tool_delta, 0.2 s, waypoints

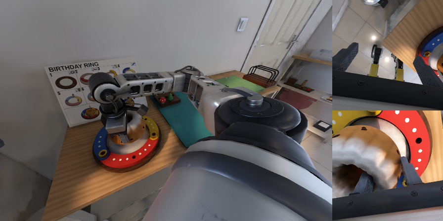R -155 340 267, -2 99 12, 23 12 -97, 50. L -398 203 88, 0 100 0, 58 0 81, 110. Base. Head -54 40. Camera 438, 0 64 77, 100 0 0

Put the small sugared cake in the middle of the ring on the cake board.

R495506517501500500489 L500500500 B500500500
